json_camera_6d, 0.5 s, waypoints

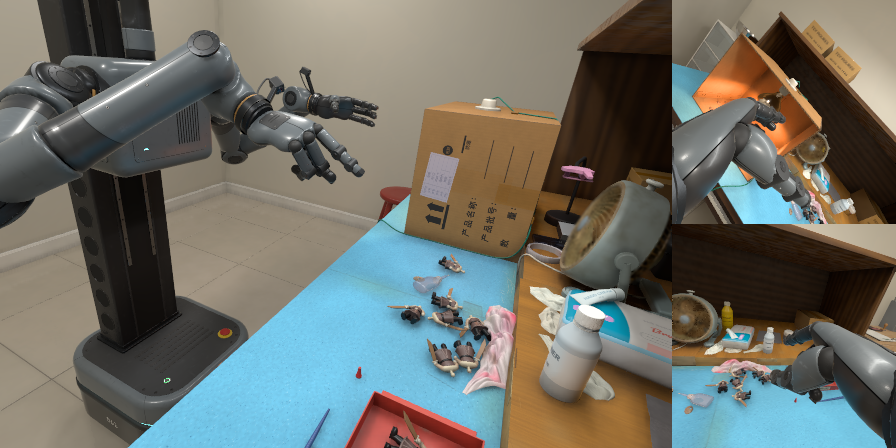R -13 -75 583, 52 75 41, 57 5 -82, 12, tips 24 42 123, 29 110 122, 6 30 77, -11 24 79. L 52 -313 1006, 39 48 -79, -91 6 -41, 96, tips 17 13 122, 29 -106 124, 6 -107 125, -18 -107 121. Camera 414, 8 -91 -40
{"right": {"position": [-0.013, -0.075, 0.583], "rotation": [0.641, -0.654, 0.401, 0.568, 0.054, -0.821], "gripper": 0.012, "thumb": [0.024, 0.042, 0.123], "index": [0.029, 0.110, 0.122], "middle": [0.006, 0.030, 0.077], "ring": [-0.011, 0.024, 0.079]}, "left": {"position": [0.052, -0.313, 1.006], "rotation": [0.145, -0.876, -0.459, -0.911, 0.064, -0.408], "gripper": 0.096, "thumb": [0.017, 0.013, 0.122], "index": [0.029, -0.106, 0.124], "middle": [0.006, -0.107, 0.125], "ring": [-0.018, -0.107, 0.121]}}

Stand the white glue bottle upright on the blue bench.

{"right": {"position": [0.076, -0.063, 0.639], "rotation": [0.630, -0.341, 0.697, 0.744, 0.007, -0.668], "gripper": 0.014, "thumb": [0.024, 0.042, 0.123], "index": [0.030, 0.112, 0.122], "middle": [0.006, 0.034, 0.071], "ring": [-0.012, 0.027, 0.072]}, "left": {"position": [0.052, -0.314, 1.006], "rotation": [0.144, -0.877, -0.459, -0.911, 0.063, -0.407], "gripper": 0.096, "thumb": [0.017, 0.013, 0.122], "index": [0.029, -0.106, 0.124], "middle": [0.006, -0.107, 0.125], "ring": [-0.018, -0.107, 0.121]}}
